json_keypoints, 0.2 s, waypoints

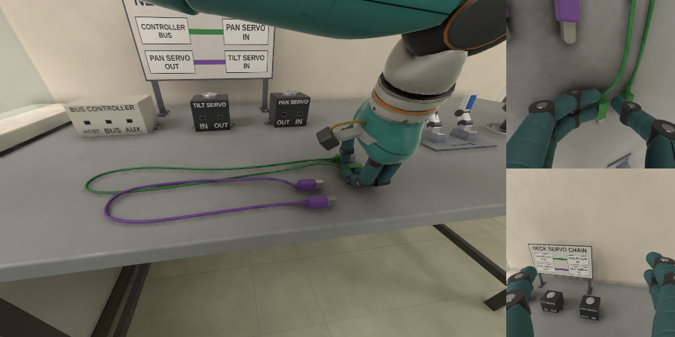R 518 -131 472, 83 56 -7, 56 -83 2, 126, tips 0 -75 146, 12 74 147, -12 74 147. L 487 -90 10, 45 -4 -89, 85 33 41, 15, tips 0 34 146, 12 2 140, -12 1 140. Base. Head 14 33. Camera 194 21 188, 81 20 -55, 24 -97 0
{"right": {"points": [419.0, -198.0, 480.3, 477.0, -70.4, 470.9, 559.1, -191.3, 473.2], "thumb": [0.0, -74.9, 145.6], "index": [11.5, 73.6, 146.7], "middle": [-11.5, 73.6, 146.7]}, "left": {"points": [433.4, -84.8, 117.4, 502.0, -84.2, 17.5, 472.5, -95.7, 3.2], "thumb": [0.0, 33.5, 145.9], "index": [11.5, 2.3, 140.0], "middle": [-11.5, 0.9, 140.3]}, "base": [0.0, 0.0, 0.000], "head": [0.242, 0.580]}

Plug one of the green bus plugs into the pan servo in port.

{"right": {"points": [419.1, -197.9, 480.3, 477.2, -70.3, 470.9, 559.3, -191.2, 473.2]}, "left": {"points": [433.5, -83.9, 116.1, 495.8, -85.9, 13.0, 478.8, -92.5, 4.8], "thumb": [0.0, 13.8, 143.8], "index": [11.5, 3.3, 137.9], "middle": [-11.5, 3.8, 137.4]}, "base": [-0.2, -0.2, 0.000]}
